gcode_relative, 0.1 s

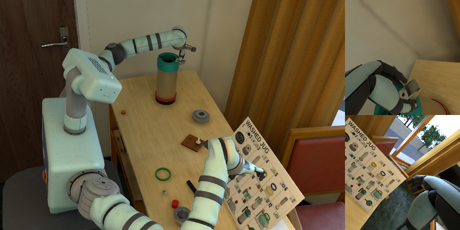R 496 -289 394, 0 1 -100, 100 0 0, 81, tips 13 -26 94, 18 105 94, 3 106 95. L 609 553 273, 0 0 -100, -48 -88 0, 36, tips 13 -15 104, 18 -63 105, 3 -63 105. Base. Camera 17 -883 1290, 28 69 -67, 95 -31 7

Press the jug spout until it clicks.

T1 G91 G1 X-0.9 Y0.3 Z0.5
T2 G91 G1 X-4.0 Y-1.2 Z-2.4 A0.0 B0.0 C0.0 S36.1
